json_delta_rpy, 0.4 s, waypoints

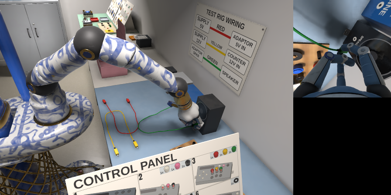R 648 -231 68, 46 0 -89, 89 0 46, 15, tips 0 24 113, 10 -1 142, -12 0 142. Base. Camera 231 -736 669, 28 75 -60, 95 -32 4

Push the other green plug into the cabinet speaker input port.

{"arm": {"position": {"x": 0.4, "y": 6.4, "z": -3.1}, "rotation": {"roll": 0.1, "pitch": -0.5, "yaw": -0.5}, "grip": 0.14, "thumb": {"thumb_x": 0.0, "thumb_y": -0.1, "thumb_z": 0.0}, "index": {"index_x": -25.9, "index_y": -0.1, "index_z": -16.3}, "middle": {"middle_x": 25.2, "middle_y": -2.8, "middle_z": -15.8}}, "base": {"forward": 0.0, "left": -0.1, "turn_left": 0.0}}
